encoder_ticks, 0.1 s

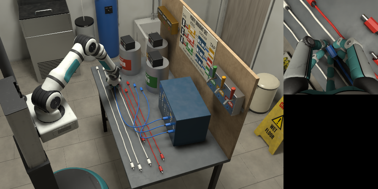R joints -26 61 91 79 20 65, 611 365 26, 20 48 -86, -34 -78 -52, 34, tips 0 -25 146, 21 -7 146, 15 21 146, -14 19 146, -23 -8 147. Torso joints 753. Base. Camera -103 -1155 1452, 39 62 -68, 85 -53 0
1752,2738,3080,2950,2278,2791,34,0,-25,146,21,-7,146,15,21,146,-14,19,146,-23,-8,147,753,0,0,2048

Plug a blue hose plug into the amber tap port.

1765,2737,3106,3121,2309,2611,33,0,-25,146,22,-7,146,14,21,146,-14,19,147,-23,-8,147,753,0,0,2048
